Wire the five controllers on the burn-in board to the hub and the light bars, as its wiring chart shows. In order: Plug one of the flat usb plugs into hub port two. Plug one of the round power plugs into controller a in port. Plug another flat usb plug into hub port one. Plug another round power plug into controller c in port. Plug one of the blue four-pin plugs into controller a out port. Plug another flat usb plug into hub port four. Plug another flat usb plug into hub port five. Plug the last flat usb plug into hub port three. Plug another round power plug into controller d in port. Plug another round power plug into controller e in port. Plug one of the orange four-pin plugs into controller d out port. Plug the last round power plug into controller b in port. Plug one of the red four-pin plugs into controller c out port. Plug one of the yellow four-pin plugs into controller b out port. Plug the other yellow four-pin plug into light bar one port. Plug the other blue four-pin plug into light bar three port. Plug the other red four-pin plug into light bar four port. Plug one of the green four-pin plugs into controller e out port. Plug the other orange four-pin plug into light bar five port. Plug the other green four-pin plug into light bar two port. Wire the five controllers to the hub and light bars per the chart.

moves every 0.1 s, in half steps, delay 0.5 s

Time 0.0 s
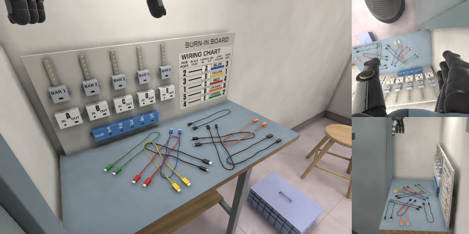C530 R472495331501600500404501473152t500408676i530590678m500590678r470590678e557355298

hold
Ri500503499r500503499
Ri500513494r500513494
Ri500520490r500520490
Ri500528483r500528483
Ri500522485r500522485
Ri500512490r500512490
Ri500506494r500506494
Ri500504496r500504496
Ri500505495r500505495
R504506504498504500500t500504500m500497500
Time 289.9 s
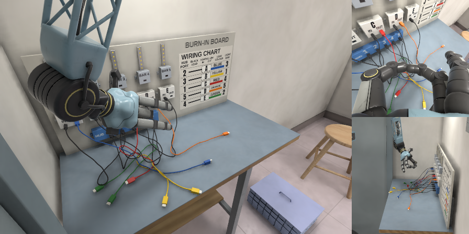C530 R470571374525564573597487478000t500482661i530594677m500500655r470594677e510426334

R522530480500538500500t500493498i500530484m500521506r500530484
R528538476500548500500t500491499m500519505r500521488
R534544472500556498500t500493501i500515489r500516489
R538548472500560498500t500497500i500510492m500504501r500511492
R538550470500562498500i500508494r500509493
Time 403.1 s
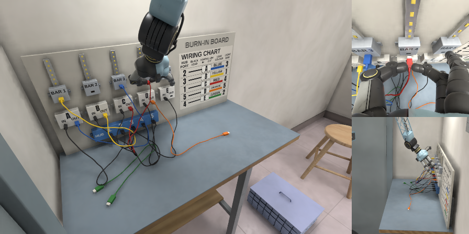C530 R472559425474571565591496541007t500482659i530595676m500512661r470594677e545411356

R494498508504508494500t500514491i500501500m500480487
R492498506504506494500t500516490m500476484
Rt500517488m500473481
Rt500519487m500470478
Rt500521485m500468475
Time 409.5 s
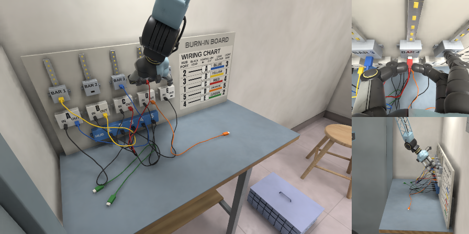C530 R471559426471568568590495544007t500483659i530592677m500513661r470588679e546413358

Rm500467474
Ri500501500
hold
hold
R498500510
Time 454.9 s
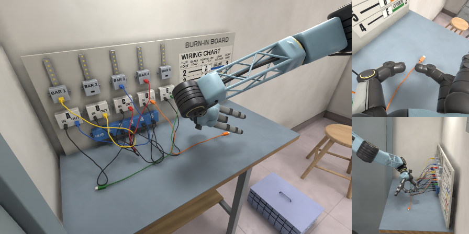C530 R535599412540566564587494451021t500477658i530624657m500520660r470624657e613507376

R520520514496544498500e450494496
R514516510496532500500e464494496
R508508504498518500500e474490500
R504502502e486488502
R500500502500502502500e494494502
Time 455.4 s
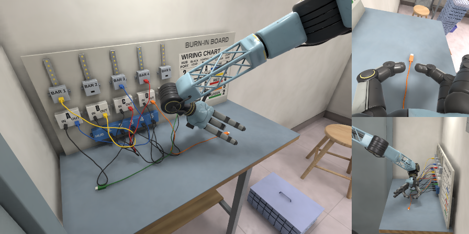C530 R544608415571564531548489413021t500477658i530624657m500520660r470624657e591501378

hold
hold
hold
R508508500
R516520502500498500500
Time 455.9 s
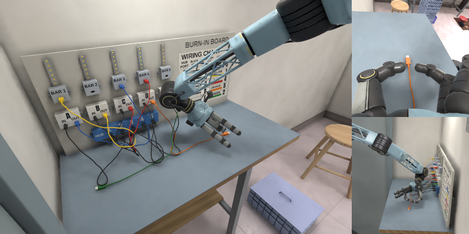C530 R547611417577563510524486404021t500477658i530624657m500520660r470624657e581499377

R522530502
R522534502498498498500
R518532502
R512526502500498500500
R508520502
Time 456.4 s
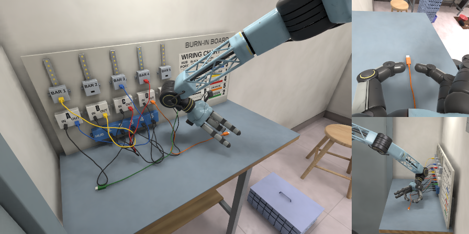C530 R547611417577564510523486404021t500477658i530624657m500520660r470624657e582499377

R504516500
R502510500
hold
hold
R498500498
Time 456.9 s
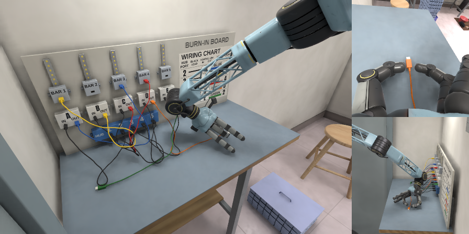C530 R553620418577563510525485404021t500477658i530624657m500520660r470624657e582504376

R498498498
R498500498
R500502500
R500504500
hold
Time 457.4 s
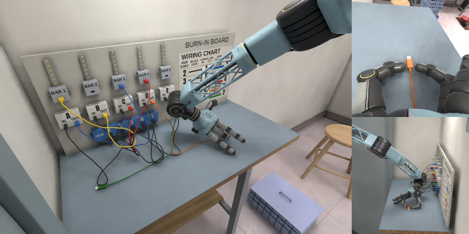C530 R553622418577563511525486404020t500477658i530624657m500520660r470624657e582505376

hold
R500502498t500503500m500497500
Rt500505500m500495500
hold
R502502500t500504500m500495500
Rt500503500m500495500
Rt500503500
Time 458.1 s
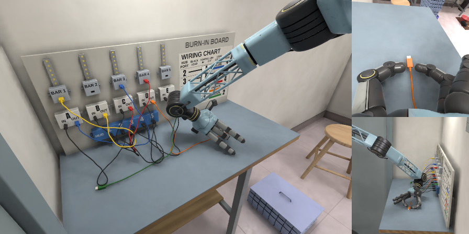C530 R553622418577563511525486404020t500477658i530624657m500520660r470624657e582505376

Rt500499500m500499500
Rt500501498i500498502m500496497r500498502
R500500498t500503498i500496503m500494497r500497503
R500496498i500496504r500496503
R498488500r500495504
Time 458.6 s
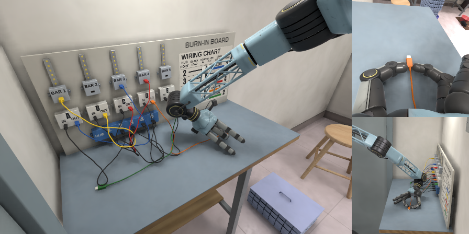C530 R553622418577563511525486404009t500482658i530624657m500514660r470624657e582505376

R496480500i500496503r500495505
R492474498500496500500t500504498m500494497r500496503
R488468496500488500500t500505498i500496503m500493497r500493505
R482460496500478500500i500494504m500492496
R474452494500466500500t500506497i500493505m500491496r500494504
R468444494500456500500t500507497i500493505m500490495r500494504
R464438492500448498500i500494504r500494504e508430516
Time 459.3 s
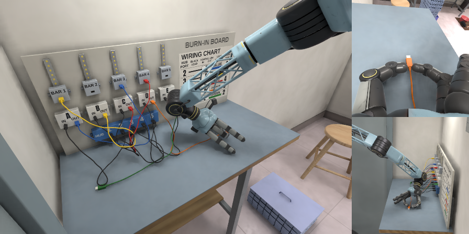C530 R552620418577563511525486404008t500482658i530620661m500513660r470619661e582503376

R462436494500444498500t500508496m500489494e512424514
R460434496500444500500m500488493e512418512
R456432502500444500500t500508495m500487493e508414508
R448430508500444500500t500509495i500501499m500486493r500501500
R442426516500446502500m500486492r500502499
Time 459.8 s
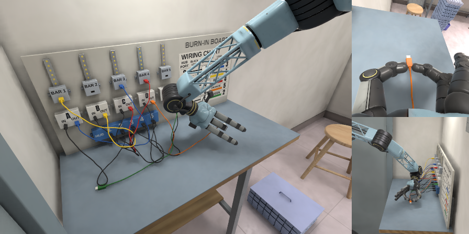C530 R546608417571563530549486414008t500482658i530611668m500513660r470611667e584491380

R436426520500446502500t500510494i500502499m500485491
R434422524500446504500m500484491
R434420526498446504500t500511493e530416494
R434420528498446504500m500483490e538418492
R434420530498446504500e540418488
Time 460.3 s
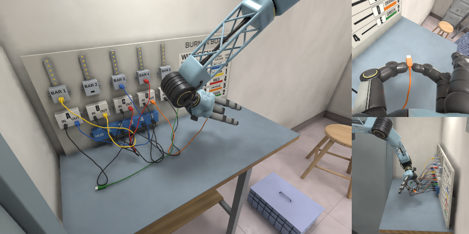C530 R534590418547563562586486450008t500482658i530607670m500513660r470607670e587468383

R434424530498448504500t500512493i500499500m500481489r500499500e540424486
R438432530498452502500e538434486
R446450530498458502500t500513492i500498501m500480488r500499501
R458474532498468504500
R468498532498480504500t500514491i500498501m500479487r500498501
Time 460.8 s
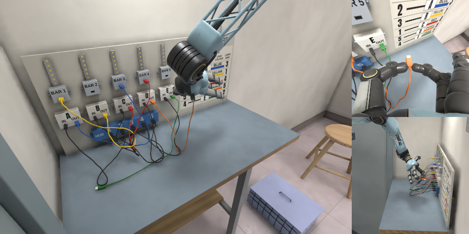C530 R516570424510564576599487498008t500482658i530609669m500513660r470609669e592445382

R476512530
R484518524t500515490i500498501m500478485r500498501
R490516518i500498501m500477485r500498501
R496510512500498500500t500514491i500494503m500479487r500494503
R498504506t500511493i500493504m500484490r500492504
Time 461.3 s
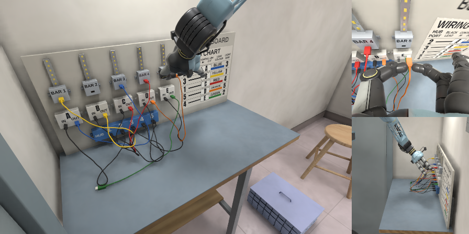C530 R499555431479565573592489537008t500482659i530607670m500513660r470608669e598431379

Ri500493504r500493504
Ri500494503r500494503
hold
hold
R496500502500506498500
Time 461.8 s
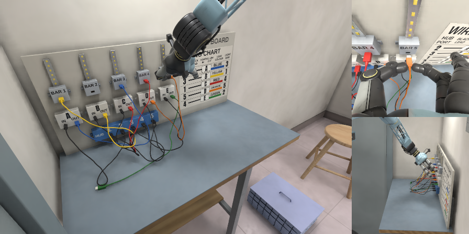C530 R495559437475565571591490541008t500482659i530604671m500513660r470604671e597434379

R492502504500510494500
R492502506t500512492i500499501m500482489
R494500506t500511493m500484490r500499501
R498498506
R496498506
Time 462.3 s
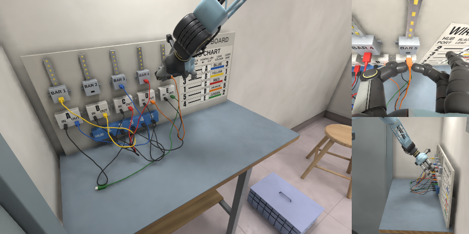C530 R495559437475565571590490541008t500482659i530596675m500513660r470596676e597435380

R494500508
R496500508
Rt500514491m500481488
Rt500516490m500477486
Rt500518489m500474483
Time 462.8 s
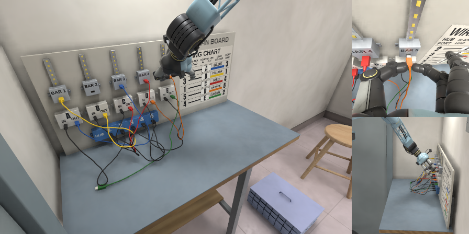C530 R494559438480566572592487537008t500482659i530595676m500513660r470595676e592435379

Rt500520487m500471480
R498500506t500522484m500467475
R498500510
R498500514
R496500516
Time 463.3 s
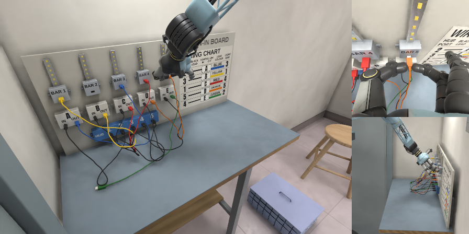C530 R493559439480566572592487537008t500482658i530595676m500513660r470595677e591435379

R496500518
R494500518500496502500
R496500516498494504500
R498498512498494506500
R496500512498496506500
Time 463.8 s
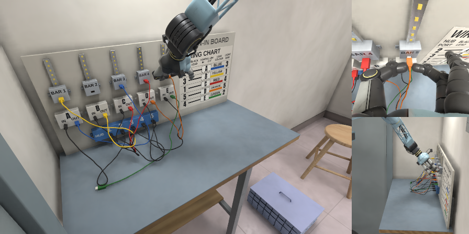C530 R493559440479566572592487538008t500482658i530595676m500513660r470595677e591435379

R496500512
hold
hold
R498500506
R500500502t500517489m500474483
